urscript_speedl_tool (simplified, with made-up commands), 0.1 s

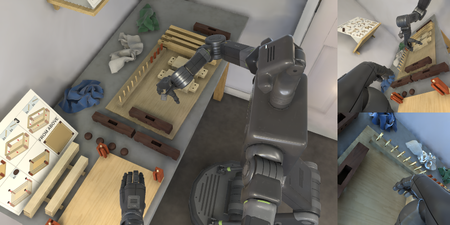R -35 1116 832, 16 99 3, -77 11 63, 89, tips 15 -5 125, 21 99 126, 4 99 126, -13 99 122, -27 97 106. L -131 961 325, -14 90 42, -5 41 -91, 96, tips 15 12 123, 21 -106 124, 4 -106 125, -13 -107 122, -28 -104 102. Base. Camera 1223, -3 83 55, 100 3 0

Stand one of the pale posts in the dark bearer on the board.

right: speedl(in_tool([-0.110, 0.071, 0.011, 0.09, 0.03, 1.07]), a=5)
right: rq_move(17)
right: set_thumb([0.000, 0.000, 0.000])
right: set_index([0.000, 0.000, 0.000])
right: set_middle([0.000, 0.000, 0.000])
right: set_ring([0.000, 0.000, 0.000])
right: set_little([0.000, 0.000, 0.000])
left: speedl(in_tool([0.000, 0.000, 0.000, 0.00, 0.00, 0.00]), a=5)
left: rq_move(0)
left: set_thumb([0.000, 0.000, 0.000])
left: set_index([0.000, 0.000, 0.000])
left: set_middle([0.000, 0.000, 0.000])
left: set_ring([0.000, 0.000, 0.000])
left: set_little([0.000, 0.000, 0.000])
set_base([0.000, 0.000, 0.00])
